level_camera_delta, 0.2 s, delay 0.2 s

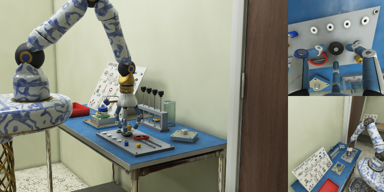R -73 428 1560, 0 100 0, 13 0 99, 58, tips 0 -37 147, 32 19 147, -32 18 147. Base. Camera 472, 0 19 98, 100 0 0

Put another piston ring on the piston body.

R500511500500500500499i500500500m500500500 B500500500
